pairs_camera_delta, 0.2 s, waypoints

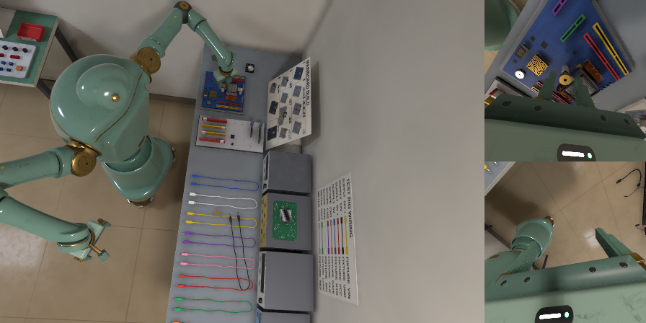R -511 280 995, -14 31 94, -40 85 -34, 110. L -99 -407 1492, -14 31 94, 87 -42 27, 34. Base. Camera 1371, 14 -31 -94

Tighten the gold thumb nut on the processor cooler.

R: position x=+0 y=+0 z=+0 | L: position x=+0 y=+0 z=+0 rotation rx=-0.1 ry=+0.3 rz=+0.9 grip=+1
